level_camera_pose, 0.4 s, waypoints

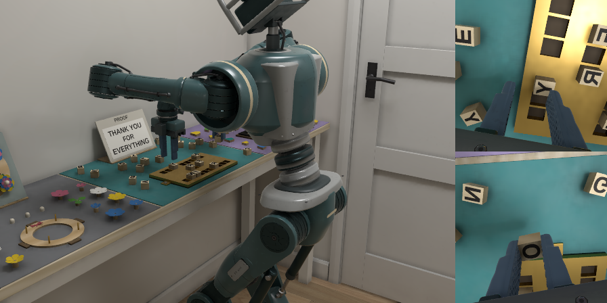R -29 538 1821, 1 100 0, 90 -1 -43, 23. L -190 552 1646, 1 100 1, 79 0 -61, 36. Base. Camera 609, 0 31 95, 100 0 0
R493634705501600500590499457023 L452638661501600501579500439036 B500500500

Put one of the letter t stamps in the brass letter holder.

R478635672501600500584500446013 L426637679512599506548500412036
